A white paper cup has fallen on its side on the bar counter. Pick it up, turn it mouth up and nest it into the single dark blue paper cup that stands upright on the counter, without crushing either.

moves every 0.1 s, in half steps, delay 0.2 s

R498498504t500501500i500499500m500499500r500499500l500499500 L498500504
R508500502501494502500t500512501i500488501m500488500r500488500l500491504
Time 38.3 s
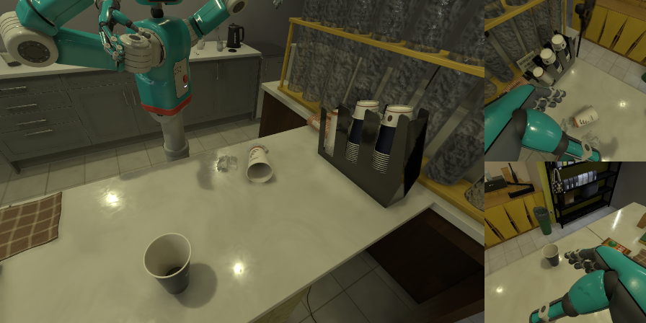C541 R447530369577561483459528413064t510492581i514569582m503570583r492570580l481569568e388534379 L518510439468567433409459502063t510508581i514431582m503430583r492430580l481431568e492517495

R525504498501486504500t500513501i500487501e506488498
R543510495501478504500t500513500i500488500m500488500r500489500l500492503e513488491
R552514494502470506500t500510500i500491500m500490500r500490500l501491501
R554518494502464506500t501514499m500495500r500494500
R552522494502460506500t500504500m500496500r500496500l500495500
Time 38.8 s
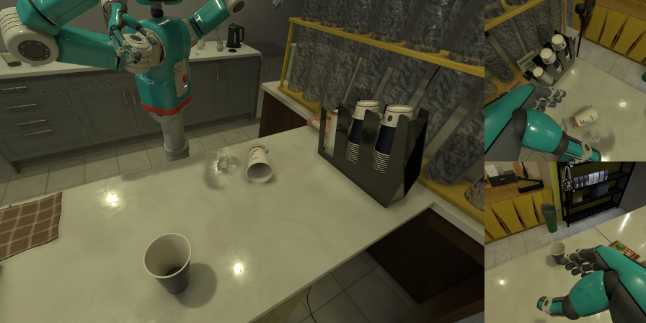C541 R454532369577563492468528409040t510506582i514555583m503557583r492557580l481559572e389533378 L518510439468567433409459502063t510508581i514431582m503430583r492430580l481431568e492517495

R547524495502460506500t501518496i500491498m500495499r500498500
R544524497501462504500t500497500i500500499m500498500
R541526496499462503500
R539530497499462503500
R539532497499462503500i500502501
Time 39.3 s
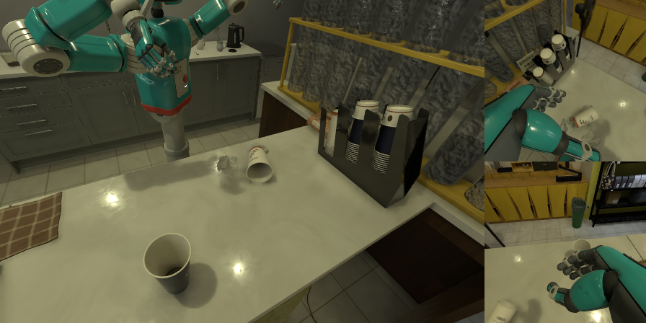C541 R467538367571567520500528404021t510518581i514548582m503550583r492551580l482553572e397536371 L518510439468567433409459502063t510508581i514431582m503430583r492430580l481431568e492517495

R540534499498462501500
R540536499497462499500
R539538500497462499500
R538540499498462497500
R537542501497462495500
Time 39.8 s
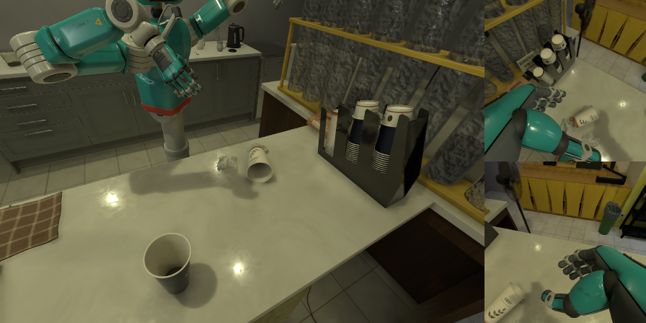C541 R478548366559569542532527409030t510511582i514551583m503551583r492551581l482553572e401539368 L518510439468567433409459502063t510508581i514431582m503430583r492430580l481431568e492517495

R537546501495462496500
R538550503494462495500
R540554502494462492500
R541558503494462492500
R539562505492462491500
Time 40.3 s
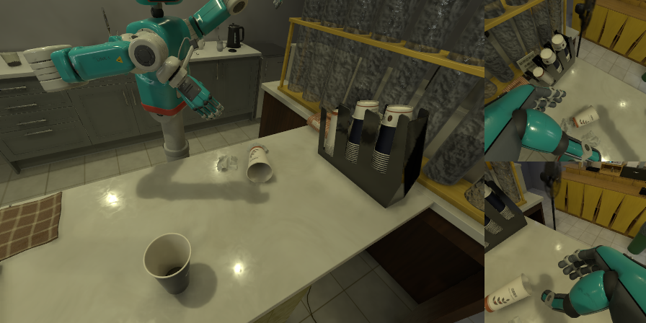C541 R489560366544568558562523425030t510511582i514551583m503551583r492551581l482553572e408543365 L518510439468567433409459502063t510508581i514431582m503430583r492430580l481431568e492517495

R541568506489464491500
R542574508489464491500
R543580510487464492500
R542588512484466491500
R542594515482466491500
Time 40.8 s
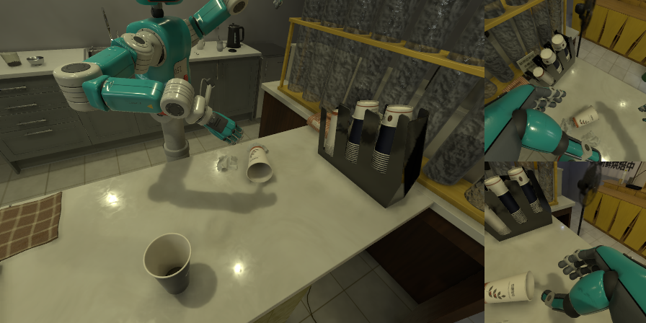C541 R500578367529570565585512449030t510511582i514551583m503551583r492551581l482553572e419550362 L518510439468567433409459502063t510508581i514431582m503430583r492430580l481431568e492517495

R538598517483468492500
R537600519482470495500
R531600525482472498500
R525602529482474498500
R516588528484478498500
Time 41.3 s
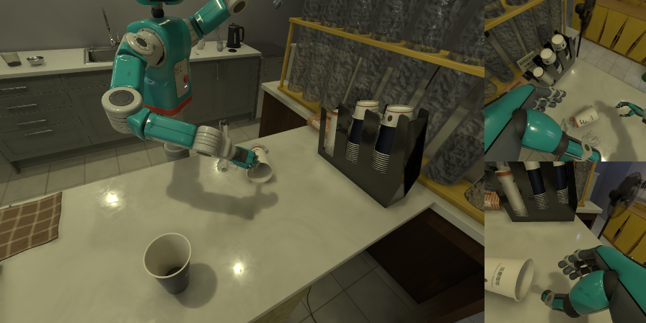C541 R510604370515578561597501475030t510511582i514551583m503551583r492551581l482553572e435564365 L518510439468567433409459502063t510508581i514431582m503430583r492430580l481431568e492517495

R507566524489484498500
R501536516493490500500
R497514509
hold
hold
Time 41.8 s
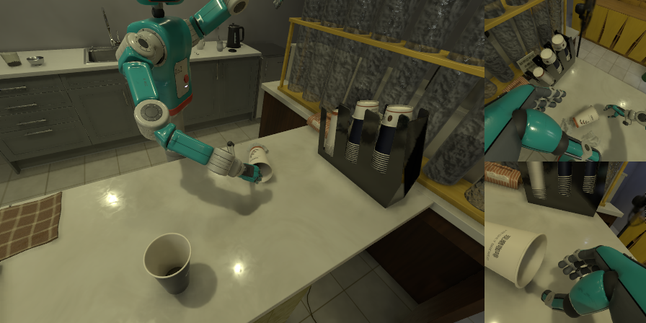C541 R514622375507584554599499490030t510511582i514551583m503551583r492551581l482553572e446575373 L518510439468567433409459502063t510508581i514431582m503430583r492430580l481431568e492517495

R497496502
hold
hold
R496496505
R495494506
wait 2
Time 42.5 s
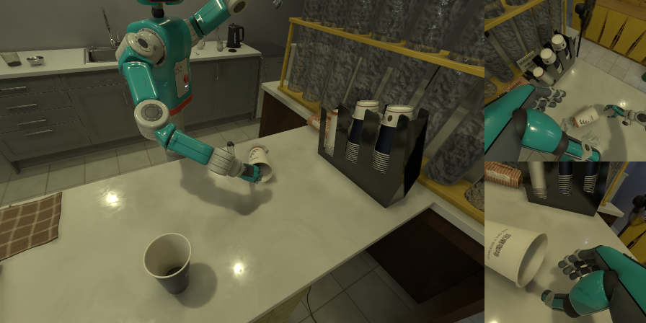C541 R514622375507584554599499490030t510511582i514551583m503551583r492551581l482553572e446575373 L518510439468567433409459502063t510508581i514431582m503430583r492430580l481431568e492517495

hold
R496508515t500502500i500498500m500499500r500496500l500496500
R495522528t500508499i500495499m500498499
R493528536t500503500i500498500m500499500
R494528541t500507499i500496499m500497500
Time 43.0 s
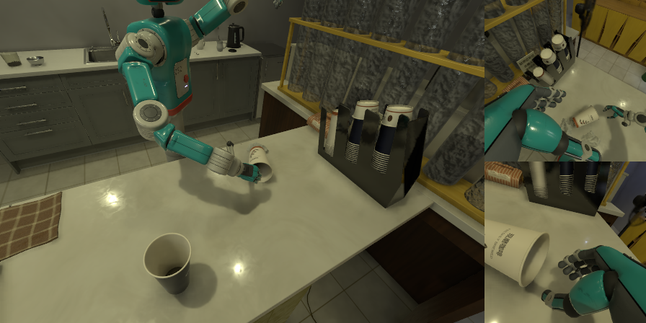C541 R513623377506584554599499490028t510512582i514550583m503550583r492549581l482551572e445575373 L518510439468567433409459502063t510508581i514431582m503430583r492430580l481431568e492517495

R494524541t500501500i500499500m500499500e504508507
R495520535t500506499i500496499m500498499
R496512529t500497500i500501500m500499500
R496508527t500500501i500497501m500496501r500497500l500496500
R497506521t500502500i500499500m500499500
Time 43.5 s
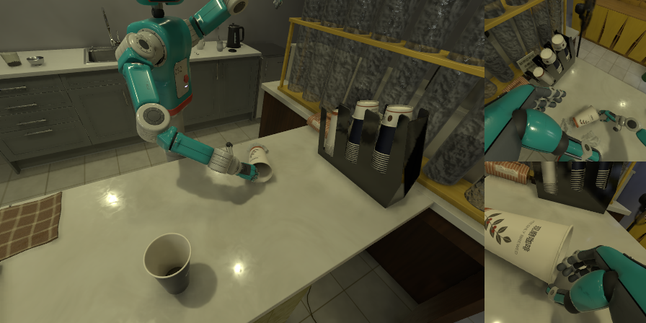C541 R513630385507584554599499489017t510519581i514545582m503547582r492547580l482549572e445578374 L518510439468567433409459502063t510508581i514431582m503430583r492430580l481431568e492517495

R497502517t500501500i500497500m500497500
Rt500504499i500497499
Rt500498500i500501500m500500501
Rt500504500i500498500m500499500
Rt500502501i500497501m500495500r500495500l500495500
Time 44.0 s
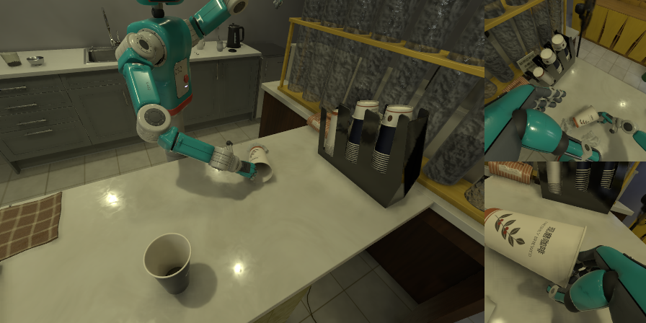C541 R512631389507584554599499489013t510520581i514543582m503544583r492544580l482545572e445579375 L518510439468567433409459502063t510508581i514431582m503430583r492430580l481431568e492517495

Rm500494500
Rt499503500i500495500m500495500r500494500l500495500
Rt499504500i500493500m500494500r500494500l500495500
Rt500505500i500494500m500494500r500494500l500495500
Rt500504500i500494499m500494500r500495500l501495500
Rt500505500m500498499
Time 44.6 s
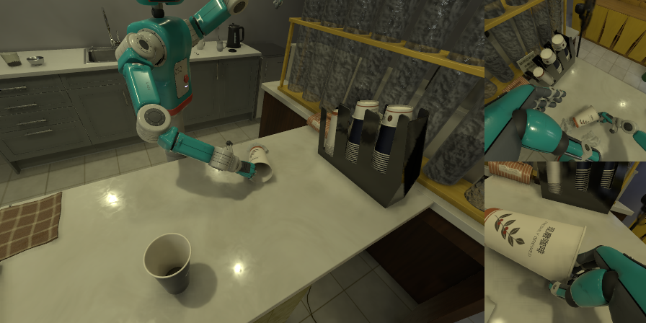C541 R512631389507584554599499489004t510524582i514538583m503538583r492538581l481539572e445579375 L518510439468567433409459502063t510508581i514431582m503430583r492430580l481431568e492517495

Rt501506497i500495498r500494499l501494500
Rt501509496m500499498
Rt501509496i499494498m500497499r500498499
Rr501499500
hold
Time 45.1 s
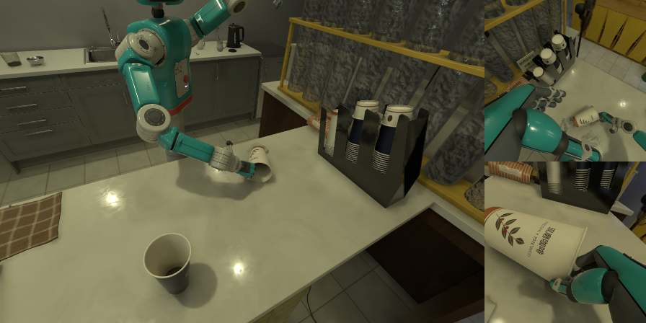C541 R512631389507584554599499489000t510526582i514533583m503534582r491531581l482531572e445579375 L518510439468567433409459502063t510508581i514431582m503430583r492430580l481431568e492517495

hold
hold
Rt500508498i500496499r500499499
R497490502497500499500t499507498
R496472501496500501500
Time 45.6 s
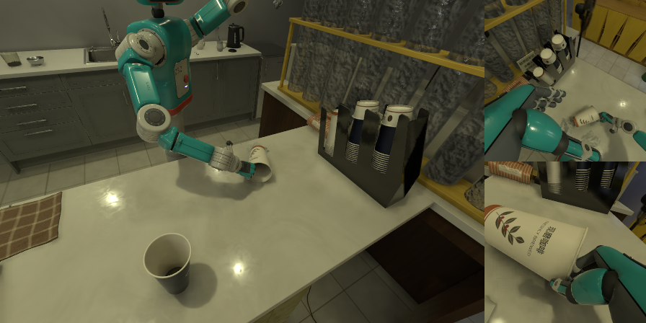C541 R512631389507584554599499489000t510526582i514533583m502533583r492531581l483530572e445579375 L518510439468567433409459502063t510508581i514431582m503430583r492430580l481431568e492517495

R489448495488502503500
R479420483479506505500
R469404473473508506500
R464402462470510509500
R460408455465512509500t500509497
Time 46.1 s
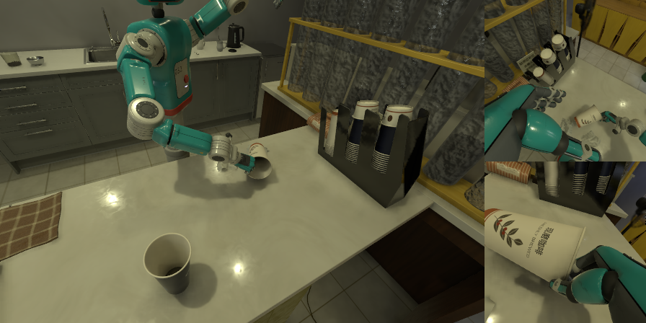C541 R511622387506588546599500488000t510525583i514533583m502533583r491531581l483530572e441570368 L518510439468567433409459502063t510508581i514431582m503430583r492430580l481431568e492517495

R457414452464512508500
R458422449465510509500
R458428446463510510500
R457434447463510510500
R457438447463510510500
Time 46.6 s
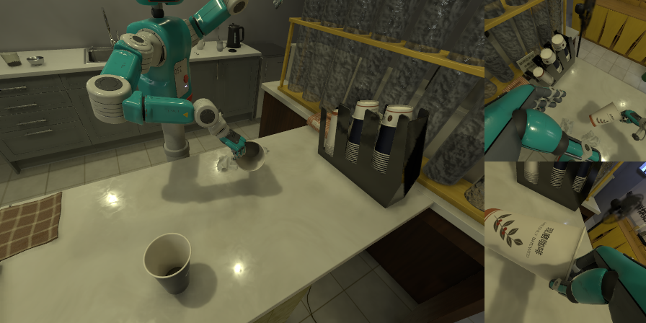C541 R501599373502598517598502478000t510526582i514533583m502533583r491531581l483530572e430556362 L518510439468567433409459502063t510508581i514431582m503430583r492430580l481431568e492517495

R456444445463510510500
R457448444464510508500
R457452444464510508500
R456456443463510510500
R457460440463510510500
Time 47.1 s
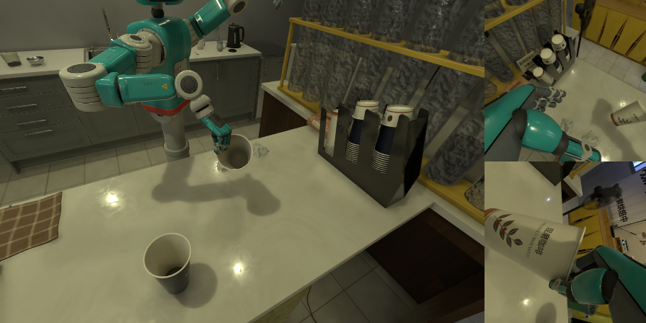C541 R490584357493599485595502468000t510526582i514533583m502533583r491531581l483530572e421550362 L518510439468567433409459502063t510508581i514431582m503430583r492430580l481431568e492517495

R456466436462512509500
R454472432462512509500
R453476428463510510500
R453480423465510509500
R451484417465510509500
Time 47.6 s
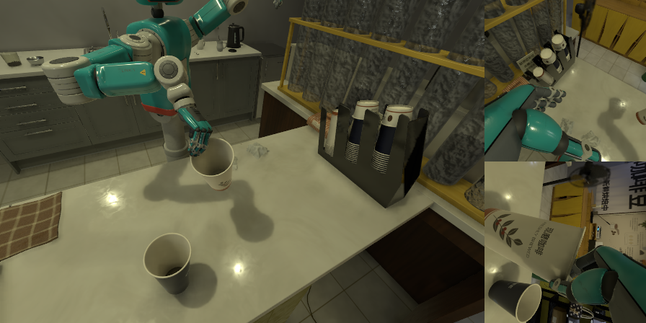C541 R478574339482588455591498459000t510526582i514533583m502533583r491531581l483530572e414547363 L518510439468567433409459502063t510508581i514431582m503430583r492430580l481431568e492517495

R448490412467510508500
R447496408471508507500
R454502415477506506500
R466502436483504504500t499510497m500497499
R479502461489502502500
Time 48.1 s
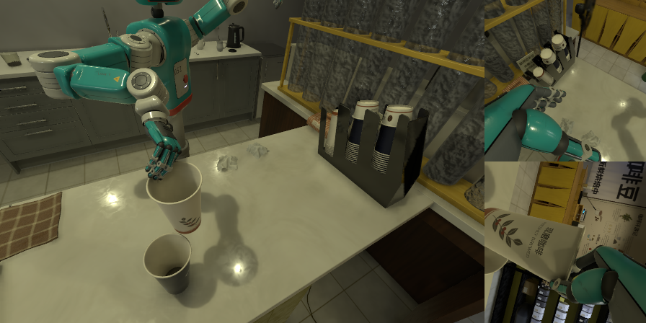C541 R465570316471569434588492453000t510526582i514532583m502533583r491531581l483530572e408545364 L518510439468567433409459502063t510508581i514431582m503430583r492430580l481431568e492517495

R488500486
R496498501
hold
hold
hold
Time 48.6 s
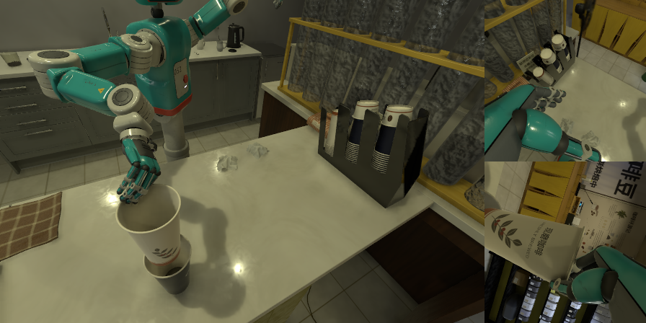C541 R460571305468563429587490452000t509526583i514532583m502533583r491531581l483530572e408545364 L518510439468567433409459502063t510508581i514431582m503430583r492430580l481431568e492517495

hold
hold
R499500503t500510496m501496498
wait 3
R497512507
R498530508
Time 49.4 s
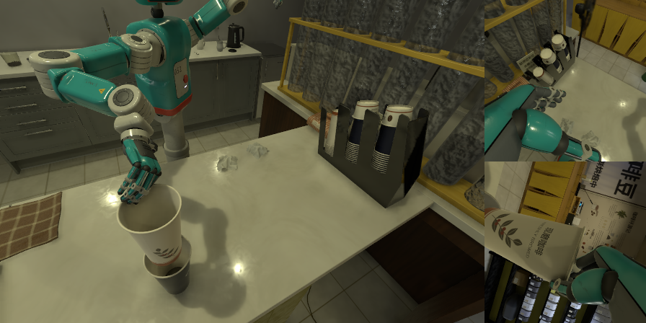C541 R460571305468563429587490452000t510526582i514532583m503533583r491531581l483530572e408545364 L518510439468567433409459502063t510508581i514431582m503430583r492430580l481431568e492517495

R498550508503500501500
R499564506
R498572504
R497574502
R498570504
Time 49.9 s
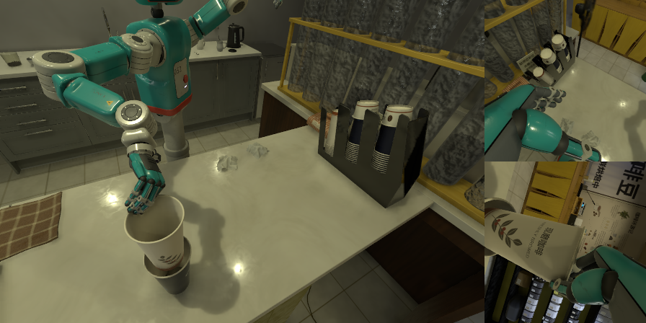C541 R460581306468564430587491452000t510526582i514532583m503533583r491531581l483530572e409546364 L518510439468567433409459502063t510508581i514431582m503430583r492430580l481431568e492517495

R498564504
R498554504
R498544504
R498534504
R498528504
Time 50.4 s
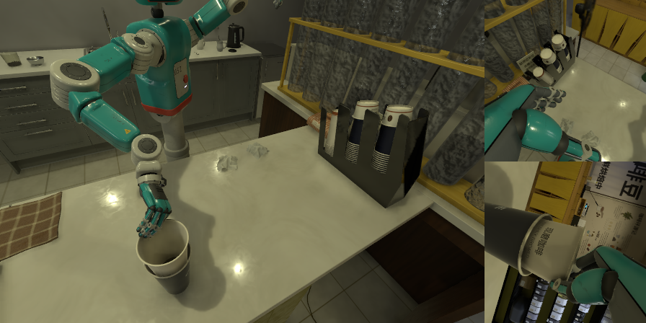C541 R460599306468564430587491452000t510526582i514532583m503533583r491531581l483530572e415551363 L518510439468567433409459502063t510508581i514431582m503430583r492430580l481431568e492517495

R498520504
R498514504
R498506504
hold
hold
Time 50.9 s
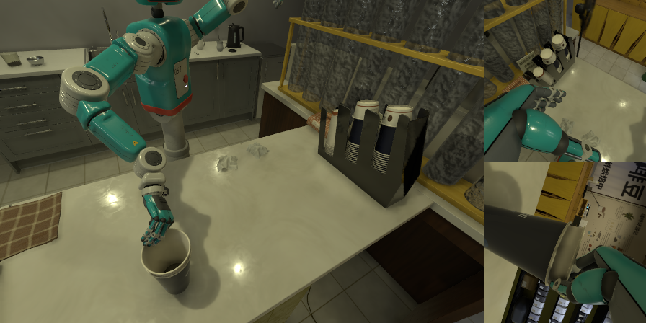C541 R460606306468564430587491452000t510526582i514532583m503533583r491531581l483530572e418554362 L518510439468567433409459502063t510508581i514431582m503430583r492430580l481431568e492517495

Rt500508497m500497498
Rt500503499i500499499m500499499r500499500
Rt500499500i500501500m500501500r500501500l500501500
Rt500497500i500504501m500504500r500504500l499503501
Rt500495500i500506501m500506500r500506500l499505500
Rt500490499i501514500m500511500r500514500l499515500
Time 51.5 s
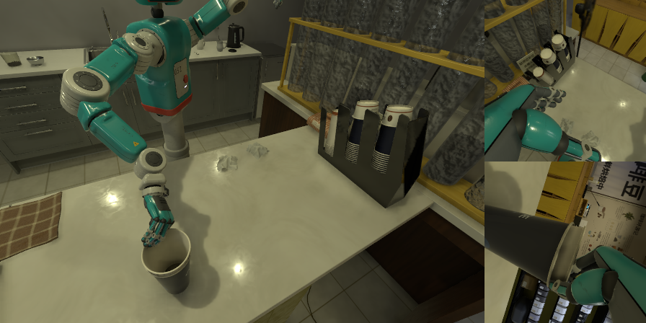C541 R460606306468564430587491452000t510524583i514532583m502533583r491531581l483530572e418554362 L518510439468567433409459502063t510508581i514431582m503430583r492430580l481431568e492517495

Ri500514500r500511500
Rt500496499i500509499r500508500
Rt500501500i499503499l501505500
hold
R498496504t500496500i500505500m500506500r500506500l500507500
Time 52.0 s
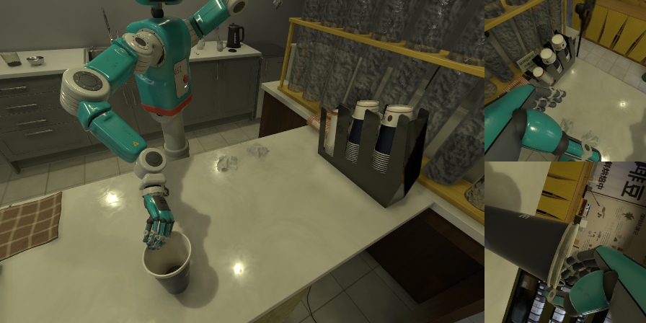C541 R460606306468564430587491452020t510515582i514545583m502545583r491545581l481546572e418554362 L518510439468567433409459502063t510508581i514431582m503430583r492430580l481431568e492517495

R497482507t500489500i500512500m500512500r500511500l500512500
R496464512r500511500
R491442533
R483430557
R476438579
R476454589
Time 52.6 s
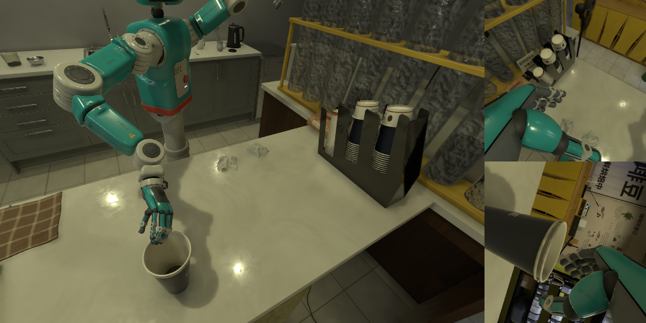C541 R460600309468564430587491452040t509506582i514556583m502556583r491556581l482558572e414550363 L518510439468567433409459502063t510508581i514431582m503430583r492430580l481431568e492517495

R479470580
R484482562
R490492536
R496498515
hold
